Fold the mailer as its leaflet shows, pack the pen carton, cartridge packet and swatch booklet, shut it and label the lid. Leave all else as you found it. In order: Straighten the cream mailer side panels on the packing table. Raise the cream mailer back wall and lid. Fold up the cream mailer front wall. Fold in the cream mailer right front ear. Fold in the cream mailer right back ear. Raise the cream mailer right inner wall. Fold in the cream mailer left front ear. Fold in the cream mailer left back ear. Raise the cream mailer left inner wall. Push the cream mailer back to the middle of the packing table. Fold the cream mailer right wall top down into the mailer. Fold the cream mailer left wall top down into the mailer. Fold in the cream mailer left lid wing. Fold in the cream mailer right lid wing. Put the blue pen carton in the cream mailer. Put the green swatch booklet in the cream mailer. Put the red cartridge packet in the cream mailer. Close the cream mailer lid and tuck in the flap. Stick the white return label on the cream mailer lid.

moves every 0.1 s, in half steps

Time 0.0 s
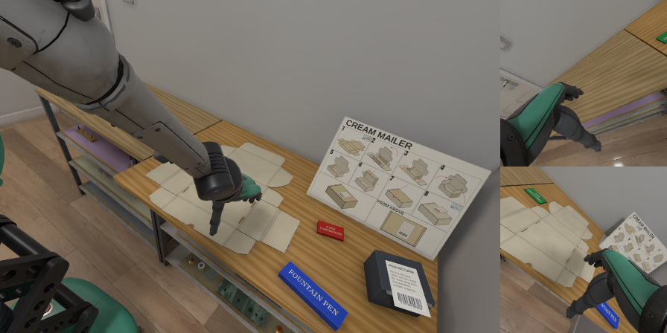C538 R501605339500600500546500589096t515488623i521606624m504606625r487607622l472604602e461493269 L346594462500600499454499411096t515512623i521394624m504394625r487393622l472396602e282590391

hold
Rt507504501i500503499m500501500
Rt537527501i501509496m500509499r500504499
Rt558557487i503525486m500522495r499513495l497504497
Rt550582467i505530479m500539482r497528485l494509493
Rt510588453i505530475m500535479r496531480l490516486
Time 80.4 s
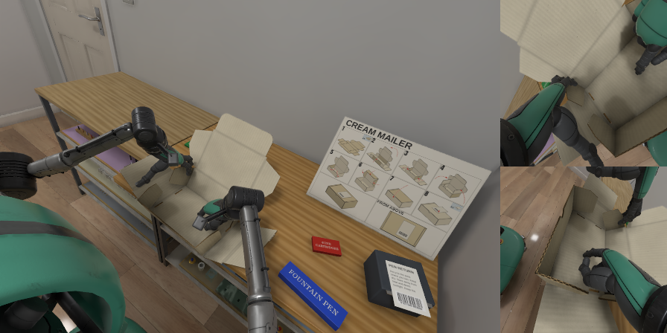C538 R494646353507599491439511579000t533579595i529612621m505540564r490537559l478537554e517600257 L453630382468594490438472427096t515536606i521370607m503357599r486368604l469375583e377609353

L487538470502494510500m503524515r503502501
Ri497480505 L484548467504494501500m504527516
L482556469508494497500m505529517r504502500
L484560476507494495500m506531517
Ri498479505 L489550485497496503500m506530516r504500499
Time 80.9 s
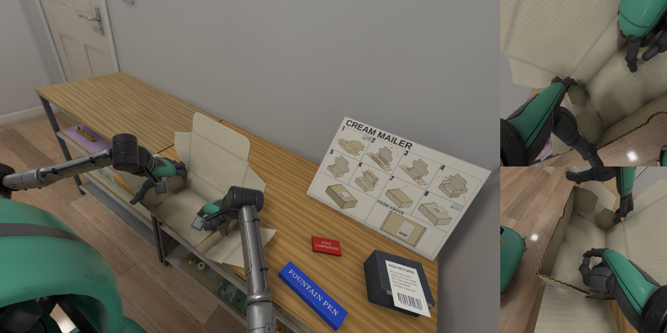C538 R494646353507599491439511579000t533579595i528612621m505540564r490537559l478537554e517600258 L451635375477597510440494420096t515536606i521370607m499366603r488371605l469375583e366612346

Lm507526514r500499499
Ri499478504 Lm507526514r499498499
Lm508526514
Ri499477505l500501500 L494528498477500512500
Ri499477505 L496500502464500508500m509525513
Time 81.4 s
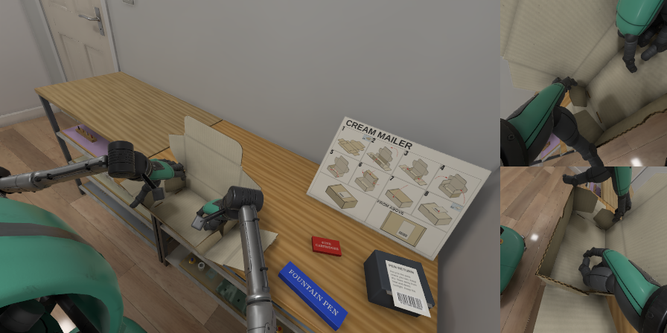C538 R494646353507599491439511579000t533579595i528611620m505540564r490537559l478537554e517600258 L451635375478597512440497420096t515536606i521370607m500369607r487370605l469375583e366612346

L499472507449498504500m509524512
Ri498477505 L509446521450498496500m499490497r502503503
L515444529457498492500m498482493
L518456537461498490500m496483493r500500501
L519468543464498490500m498489494
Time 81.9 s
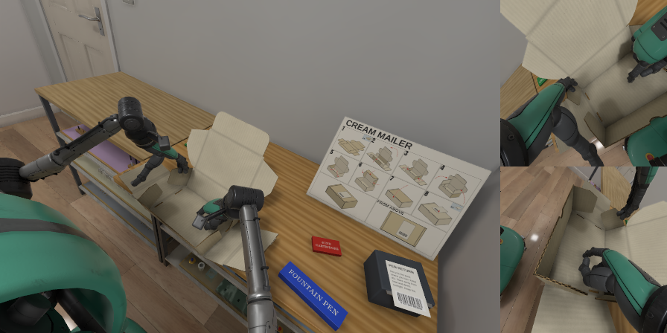C538 R494646353507599491439511579000t533579595i530610620m505540564r490537559l478538554e517600258 L453624379483595474440469426096t515536606i522370607m506376612r488369605l469375583e376611350

Ri497478506 L520476547465498491500m498494496
Ri497477506 L519480543469498489500
Ri497476506 L512488526482498493500
hold
Ri496477505 L502500501
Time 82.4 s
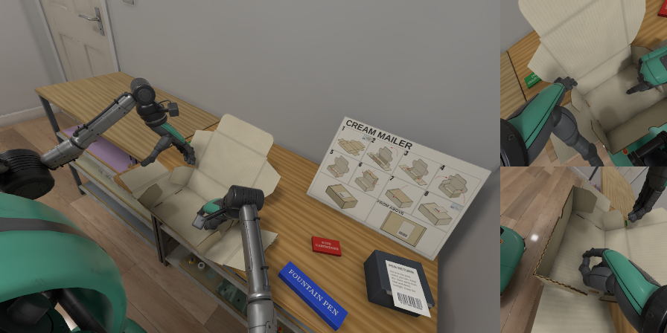C538 R494646353507599491439511579000t533579595i529610621m505540564r490537559l478538554e517600258 L457620387490588454438458433096t515536606i522370607m504370608r488369605l469375583e384608354

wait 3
L503502500
hold
L503502500
hold
hold
L493504508497512497500e480492517
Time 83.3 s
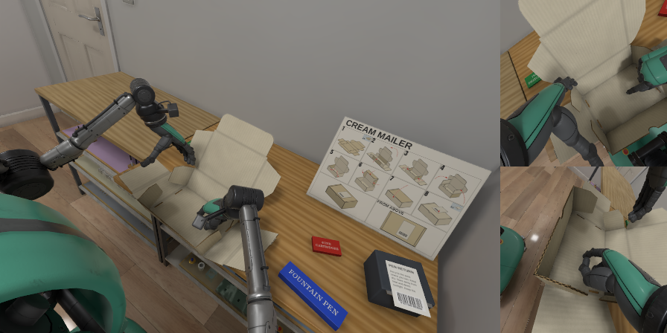C538 R494646353507599491439511578000t533579595i529610621m505540564r490537559l478538554e517600258 L457620386490589455438459433096t515536606i522370607m504370608r488369605l469375583e384608354

L484506515494522495500e462484528
L480506520494524492500e461482530
L483506517494524492500e463482524
L488514505495514496500e472492510
L493518496498504499500
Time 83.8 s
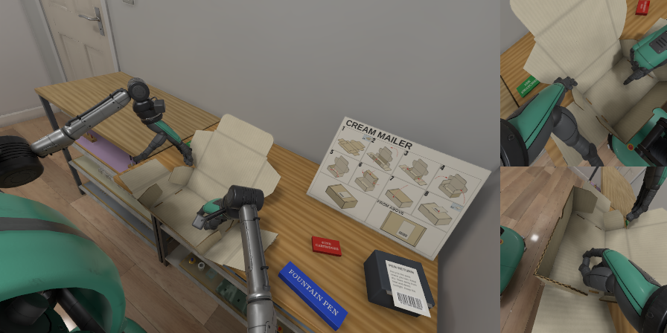C538 R494646353507599491439511578000t533579595i529610621m505540564r490537559l478538554e517600258 L452622390486587453425460448096t515536606i522370607m504370608r488369605l469375583e375604360

L495522490
L495520490
L494520492500500500500
L494520492
L498514496
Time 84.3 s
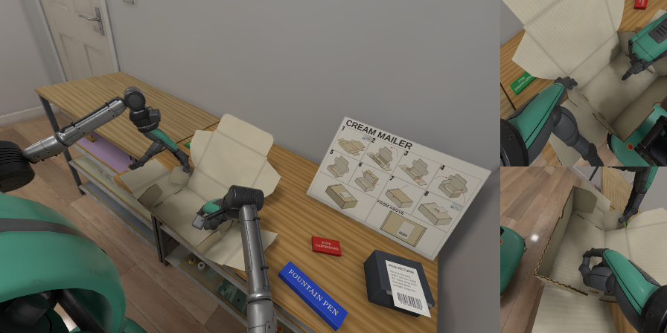C538 R494646353507599491439511578000t533579595i529610621m505540564r490537559l478538554e517600258 L450626387486587453424460448096t515536606i522370607m504370608r487369605l469375583e371606357

L501506498
Lr501500499
hold
L504502498502500501500
L509506489511494509500r501501500
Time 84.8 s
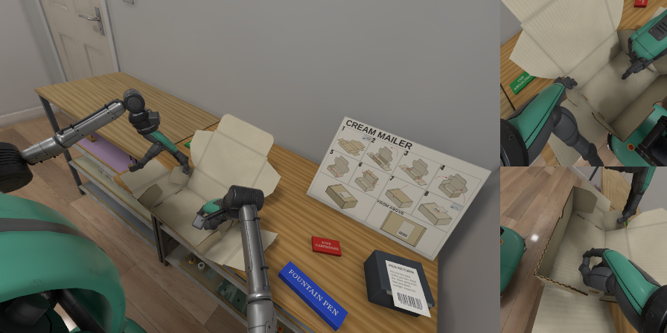C538 R494646353507599491439511578000t533579595i529610621m505540564r490537559l478538554e517600258 L450628386486588454425460447096t515536606i522370607m504369608r487369604l469375583e371606356

L517510478522490517500
L521512473530488521500
L522514474530488521500
L521514476528488522500r501500501
L518514479527490524500
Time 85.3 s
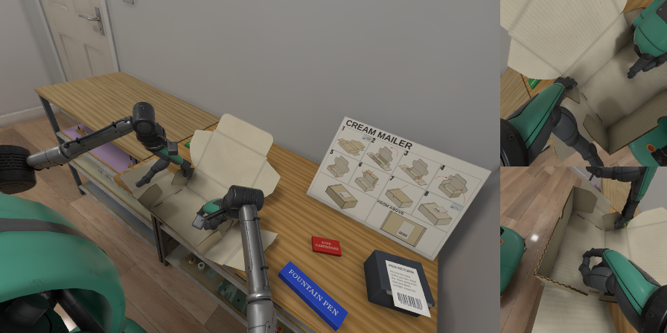C538 R494646353507599491439511578000t533579595i529610621m505540564r490537559l478538554e517600258 L454631380472593477439464429096t515536606i522370607m504369608r487369604l469375583e375607356

L514514481524494524500
L507514480521496521500
L494518479518498510500
L484524478514502496500m498501501
L479532479519502487500
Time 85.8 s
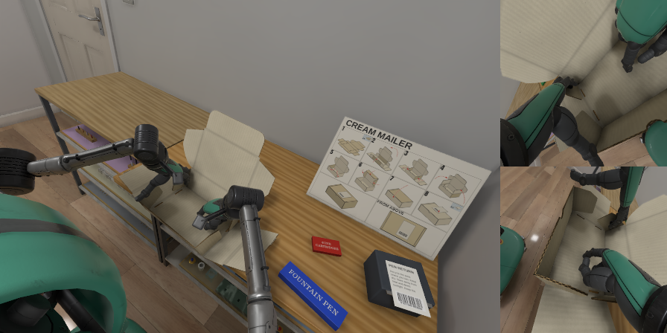C538 R494646353506599491439511578000t533579595i529610621m505540564r490537559l478538554e517600258 L453636375466594495443475421096t515536606i522370607m505368607r486369605l469375583e376607355

L480536483523502483500m497503502r503501500
L489526488515502489500
hold
Lm496504502
Lm496505502r504499500
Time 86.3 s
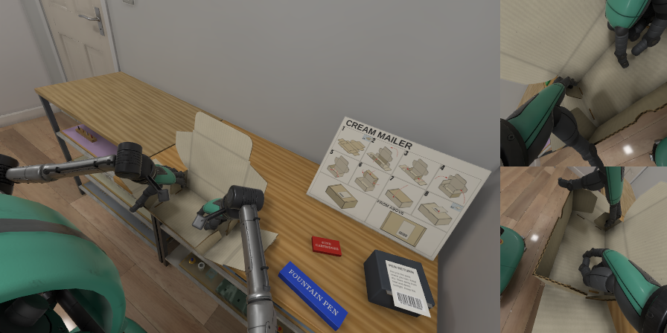C538 R494646353506599491439511578000t533579595i529610621m505540564r490537559l478538554e517600258 L451640373473596504441487420096t515536606i522370607m506368607r486370605l469375583e367609352

Li500503503m497506504r503502502l501502503
L502500504496498502500i500508507m498511508r502507507l502506508
L503498505495496503500i500512510m498513511r501512510l503509510
L505496507495494506500i500513510m498514510r501512509l502508509
L505496507495494506500m498514509l501510509
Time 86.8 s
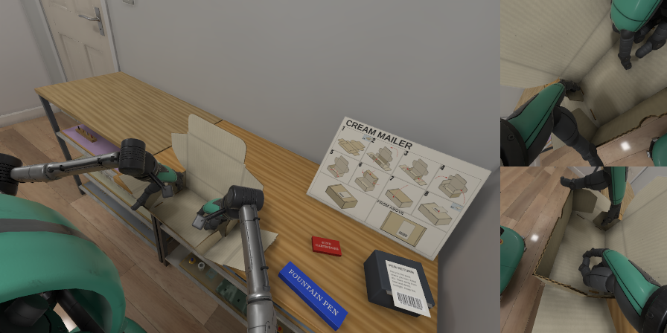C538 R494646353507599491439511578000t533579595i529610621m505540564r490537559l478538554e517600258 L452638374471596501444484419096t515536606i522383618m506379617r485382615l472384594e369609352

L505498507i500507504m498508504r502506504l500504503
L505502504499500502500m498507504r502505503l500505504
L505504504t500496503i500504502m498502500
L505504504501500498500t500493505i499506502m498503500
L505504504501500498500t500490507i499508502m498503500l500499499
